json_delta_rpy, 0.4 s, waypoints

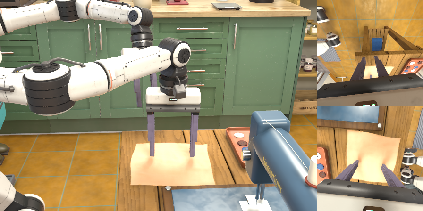R 592 -258 831, 0 0 -100, -98 21 0, 90. L 564 -38 874, 0 -41 -91, 100 0 0, 35. Camera 389 -1086 1325, 18 90 -40, 98 -20 0

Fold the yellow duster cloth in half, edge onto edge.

{"right": {"position": {"x": -0.2, "y": 0.2, "z": -4.1}}, "left": {"position": {"x": -0.1, "y": -0.2, "z": 0.3}, "rotation": {"roll": 0.0, "pitch": -0.1, "yaw": -0.2}}}
